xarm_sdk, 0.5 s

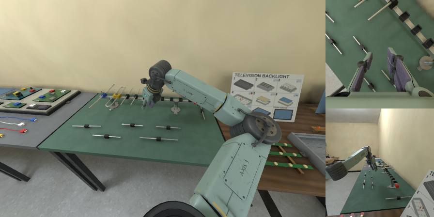R 701 224 149, 25 39 -88, 85 -53 0, 38. Base. Camera 240 21 506, 77 19 -61, 24 -97 0
arm.set_servo_cartesian([701.2, 224.5, 148.5, 179.8, -27.8, 58.0])
arm.set_gripper_position(270)
base.move(0.0, 0.0, 0.0)

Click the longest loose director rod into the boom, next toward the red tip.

arm.set_servo_cartesian([648.1, 167.9, 131.9, 180.0, -27.7, 79.1])
base.move(0.1, 0.1, 0.0)
